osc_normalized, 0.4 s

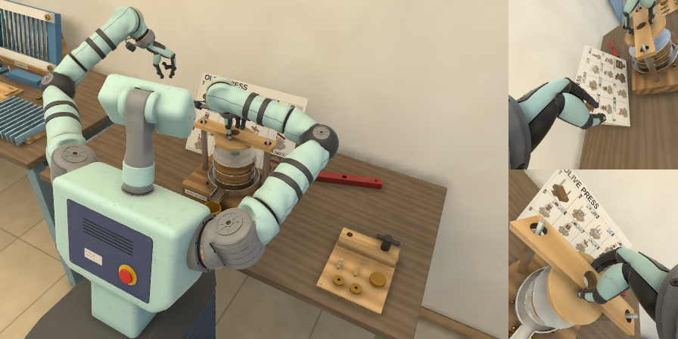R 509 4 1036, 0 0 -100, 100 1 0, 40, tips 12 15 104, 19 67 105, 4 67 105. L 579 303 1118, -1 0 -100, -65 76 1, 6, tips 13 -26 104, 13 -53 105, 6 -36 62. Base. Camera -395 -504 1720, 71 34 -62, 46 -88 5

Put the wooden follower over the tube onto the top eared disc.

[-0.001, 0.002, -0.055, -0.001, 0.002, -0.013, 0.38, 0.000, 0.000, 0.000, 0.000, 0.000, 0.000, 0.000, 0.000, 0.000, 0.000, 0.000, 0.000, 0.000, 0.000, 0.000, 0.83, 0.000, 0.000, 0.000, 0.000, 0.000, 0.000, 0.000, 0.000, 0.000, 0.000, 0.000, 0.000]
